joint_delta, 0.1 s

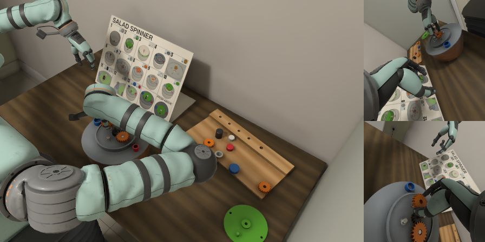R joints 73 44 -60 136 81 -97 87, 361 -6 176, 0 0 -100, 71 71 0, 20, tips 13 17 105, 12 61 106, 6 37 53. L joints 62 72 -40 106 134 -85 -11, 465 206 226, 0 0 -100, -17 99 0, 24, tips 13 -14 104, 13 -64 105, 6 -36 62. Torso joints 242. Base. Camera -8 -572 878, 54 40 -74, 62 -78 3

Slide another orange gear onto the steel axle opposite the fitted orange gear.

R491499496498488504494485t501512498i501488498m500500500 L500500500500500500500501t500501500i500499500m500500500 B500500500
